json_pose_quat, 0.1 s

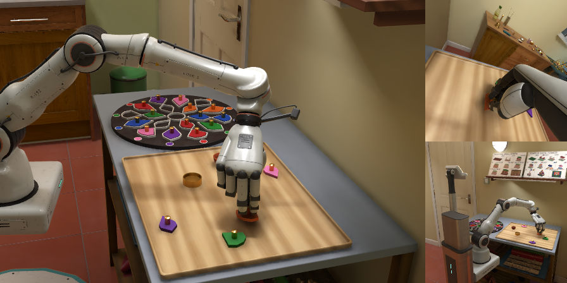R 708 -227 49, 1 0 -100, -26 -97 0, 4, tips 21 51 176, 34 75 178, 9 78 178, -14 58 85, -30 58 77. Base. Camera 508 -1400 789, 8 90 -43, 100 -8 2
{"arm": {"position": [0.708, -0.227, 0.049], "rotation": [0.002, -0.991, 0.132, -0.004], "gripper": 0.004, "thumb": [0.021, 0.051, 0.176], "index": [0.034, 0.075, 0.178], "middle": [0.009, 0.078, 0.178], "ring": [-0.014, 0.058, 0.085], "little": [-0.030, 0.058, 0.077]}, "base": [0.000, 0.000, 0.000]}

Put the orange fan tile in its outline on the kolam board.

{"arm": {"position": [0.708, -0.221, 0.073], "rotation": [0.002, -0.992, 0.123, -0.003], "gripper": 0.000, "thumb": [0.022, 0.060, 0.174], "index": [0.032, 0.071, 0.177], "middle": [0.009, 0.073, 0.175], "ring": [-0.015, 0.059, 0.081], "little": [-0.030, 0.059, 0.074]}}
